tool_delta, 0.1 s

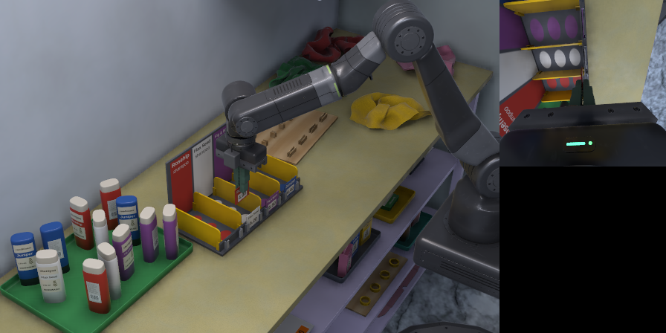R -16 1069 1428, 1 100 0, 80 -1 -60, 2. Base. Camera 1212, 0 58 82, 100 0 0

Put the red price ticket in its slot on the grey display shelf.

R461507527501499500498 B500500500
